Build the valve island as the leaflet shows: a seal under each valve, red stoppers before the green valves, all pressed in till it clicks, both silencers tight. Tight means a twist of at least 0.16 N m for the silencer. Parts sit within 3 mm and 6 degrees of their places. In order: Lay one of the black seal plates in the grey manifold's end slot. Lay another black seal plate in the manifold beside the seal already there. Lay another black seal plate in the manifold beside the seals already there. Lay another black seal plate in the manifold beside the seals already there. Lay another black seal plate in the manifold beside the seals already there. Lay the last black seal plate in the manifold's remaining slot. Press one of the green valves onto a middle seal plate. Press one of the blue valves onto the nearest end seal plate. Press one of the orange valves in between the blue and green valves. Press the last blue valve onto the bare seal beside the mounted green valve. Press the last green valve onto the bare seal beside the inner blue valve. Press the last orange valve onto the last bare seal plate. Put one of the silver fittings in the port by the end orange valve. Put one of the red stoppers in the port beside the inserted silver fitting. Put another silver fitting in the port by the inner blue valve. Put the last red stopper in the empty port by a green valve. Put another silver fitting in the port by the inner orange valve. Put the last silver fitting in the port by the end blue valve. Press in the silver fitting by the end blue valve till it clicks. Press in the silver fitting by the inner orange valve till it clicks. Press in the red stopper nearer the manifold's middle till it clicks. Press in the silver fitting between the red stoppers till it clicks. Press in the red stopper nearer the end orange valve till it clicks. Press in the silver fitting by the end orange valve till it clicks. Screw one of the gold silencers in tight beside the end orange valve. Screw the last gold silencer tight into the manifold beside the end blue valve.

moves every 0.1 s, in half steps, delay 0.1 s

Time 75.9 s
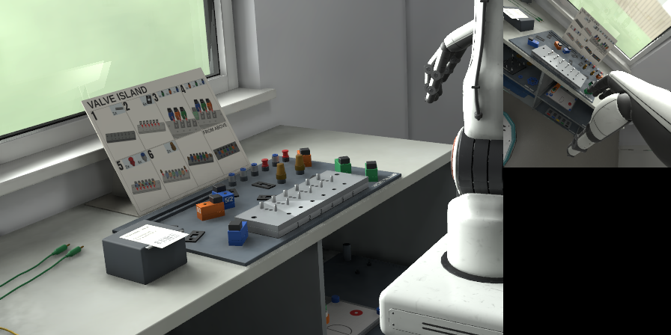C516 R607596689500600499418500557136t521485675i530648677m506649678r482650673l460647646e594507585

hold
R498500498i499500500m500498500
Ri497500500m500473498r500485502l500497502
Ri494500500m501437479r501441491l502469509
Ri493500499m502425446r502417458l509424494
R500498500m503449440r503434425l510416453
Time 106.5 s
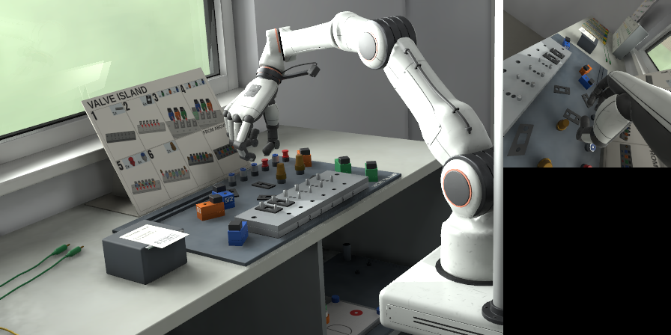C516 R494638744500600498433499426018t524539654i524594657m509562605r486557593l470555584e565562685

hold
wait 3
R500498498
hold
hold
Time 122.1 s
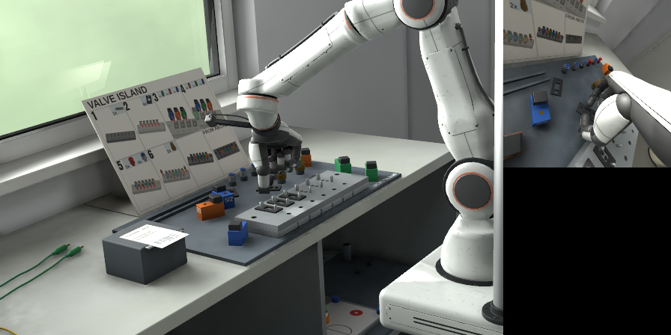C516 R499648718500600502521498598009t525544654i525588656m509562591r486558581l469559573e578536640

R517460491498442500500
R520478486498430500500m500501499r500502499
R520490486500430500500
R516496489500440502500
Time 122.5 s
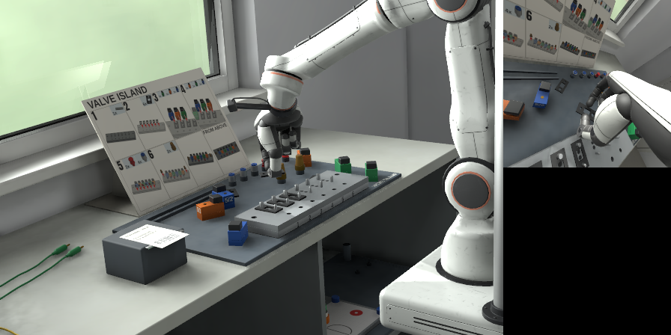C516 R502640716501600500480500598010t525544654i525587656m509563589r486560580l469559573e592533632

R513498492500450502500
R513498494500458502500
R511498494498464502500
R511500494498468502500
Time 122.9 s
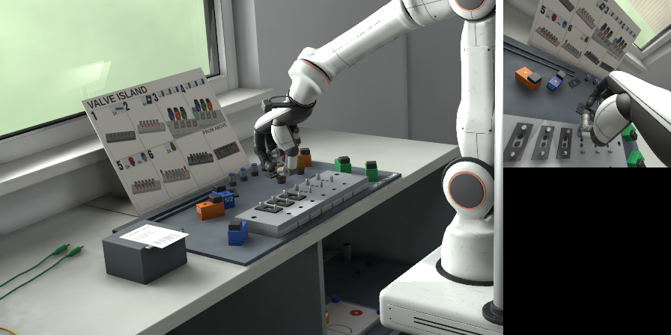C516 R505640714501600501443499582010t525544654i525587656m509564589r486561580l469559573e599533628

R509500496498470502500
R509500496498470502500
R509500494498470500500
R509500492500468500500
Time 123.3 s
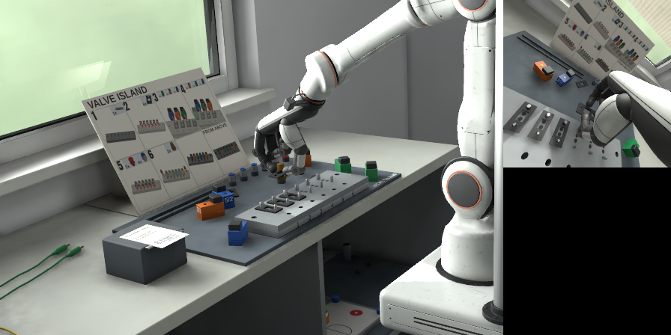C516 R507640713500600501426499567010t525544654i525587656m509564589r486561580l469559573e600533626

R509500494498464500500
R511500494498462500500
R511500494498458500500
R513500492498452500500
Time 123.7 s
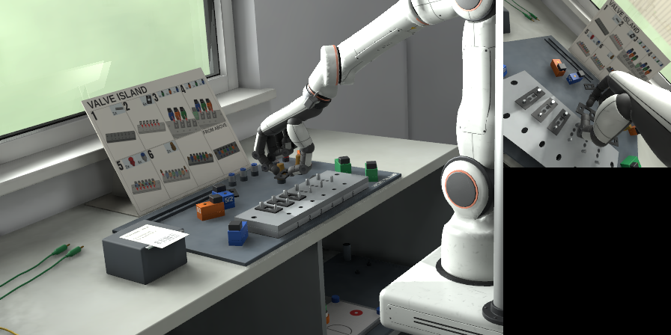C516 R509640712500600501411500545010t525544654i525587656m509564589r486561580l469559573e599533627

R515500491498444500500
R516500489498438500500
R518500489496432501500
R520502488496426499500
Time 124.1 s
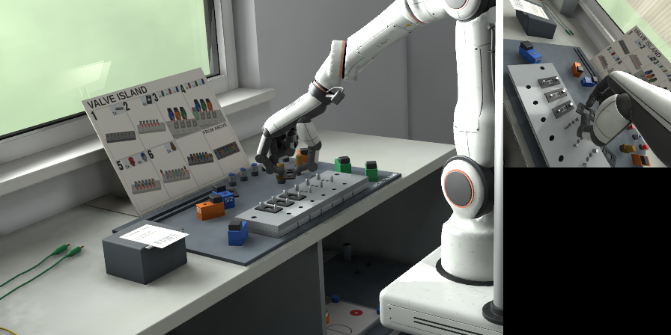C516 R512640710499600502400499505010t525544654i525587656m509564589r486561580l469559573e596533632

R520502488496422499500
R518502489496426499500
R517504491495436497500
R515506491497446494500
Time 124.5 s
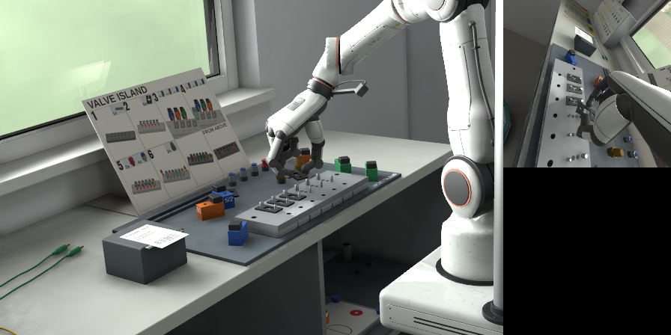C516 R515640707498600501413499451010t525544654i525587656m509564589r486561580l469559573e590535644

R513510494497454496500
R511514494497466496500
R507516495495478497500
R504510497497490496500
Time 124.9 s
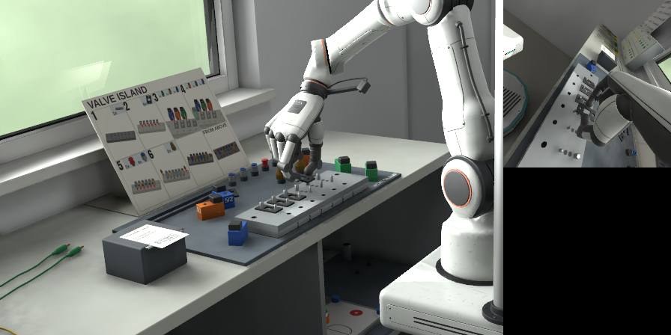C516 R518642706498600501434499425010t525544654i525587656m509564589r486561580l469559573e585537652

hold
hold
R502500498493502495500
R502504500488502492500
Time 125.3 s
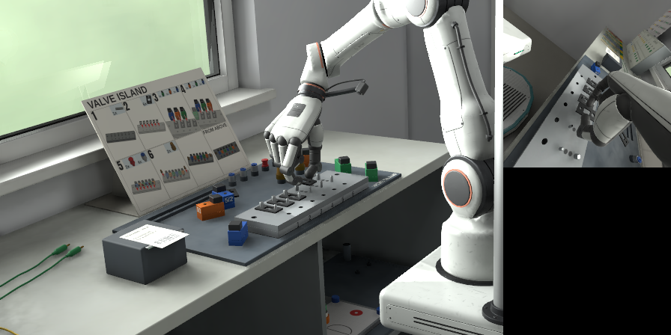C516 R518643706499600499438499422010t525544654i525587656m509564589r486561580l469559573e584538654

R500506500493502493500
R500506500
R502508498
R502510498t499505498
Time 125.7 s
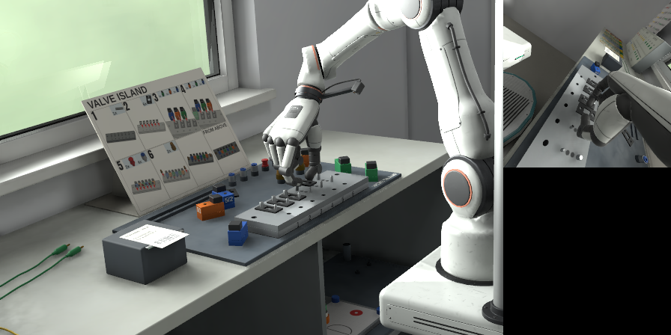C516 R518644705504600494437498423010t525544654i525587656m509564589r486561580l469559573e582539657

R502512500
R502512500
R502512500
R502510500
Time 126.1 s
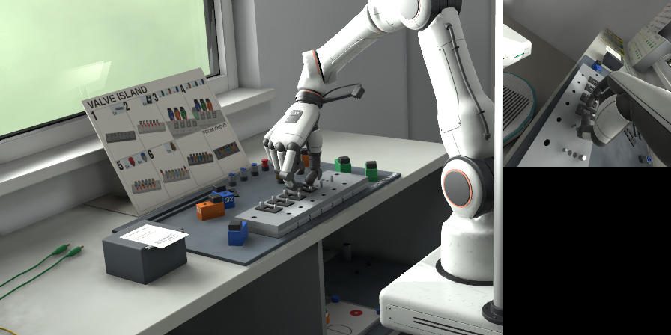C516 R518647705504600494437498423010t524544654i525587656m509564589r486561580l469559573e581540658

hold
hold
hold
R502500498
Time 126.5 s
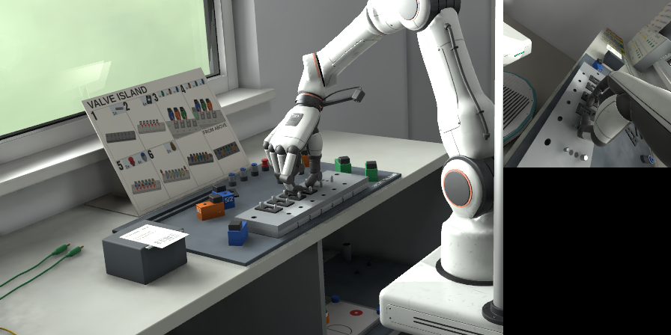C516 R519648705504600494437498423010t524544654i525587656m509564589r486561580l469559573e581540658

Rt501504499i501495498
Rt500501500i500498500
Rt500499500i500501500
Rt500499500i500502500
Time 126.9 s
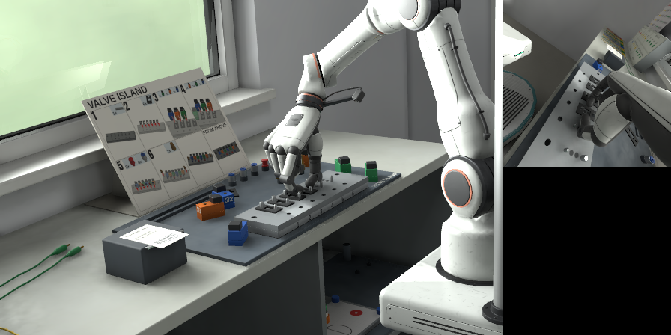C516 R519649705504600494437498423010t524544655i525587657m509564589r486561580l469559573e581540658

Rt500498500i500503500
Rt500495500i499506500m500499503r500499502l500499502
Rt500496500
Ri499505500r500499502
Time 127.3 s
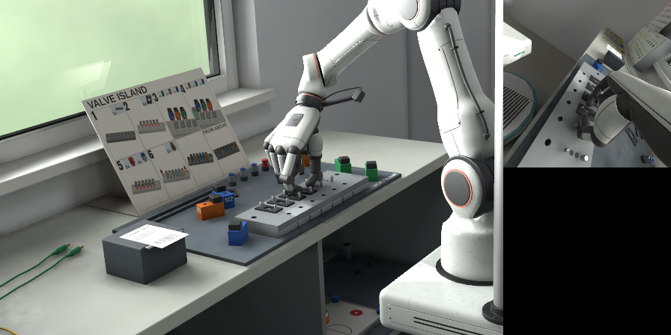C516 R519649705504600494437498423014t524541654i525590656m509564590r486561580l469559573e581540658

hold
R500498498i499505501
R500496498
R500484498
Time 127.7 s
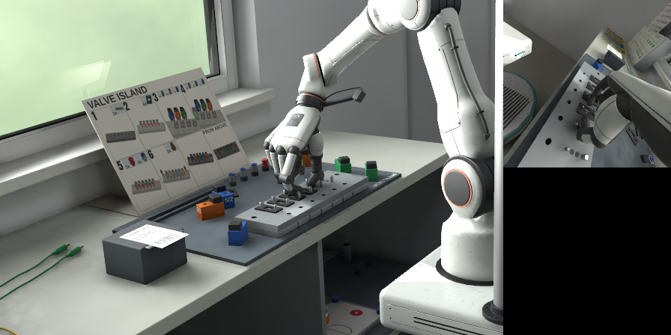C516 R519649706504600495437498423018t524539654i525592655m509563592r486560582l469558575e581540658

R500472498500502500500t500498500i499507502m500499503r500499502l501500502
R500462502500510500500t499493501i498513502m500499508r500499503
R504460509500522500500t496491506i498509506m500500509l502497505
R506466519502542500500t497494505i499504505m500500508r500499503l501497505
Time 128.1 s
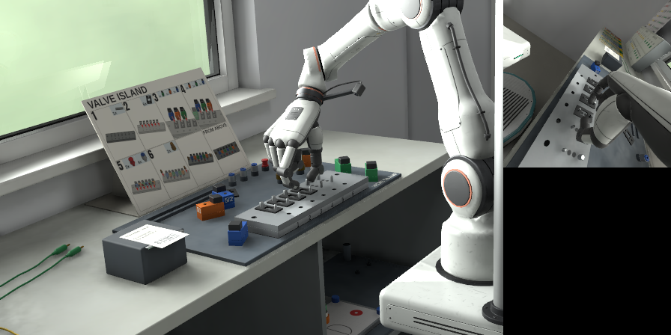C516 R519644706503600494434498425024t523536655i523600657m509562596r486559584l469558576e582539656

R509476527504560497500t498497503m500500505l501498504
R513484536504578497500t499499502m500500503r500500503l500500503
R512490543506592499500m500500502r500500503l500500503
R512496545506594501500t502499500r500500503
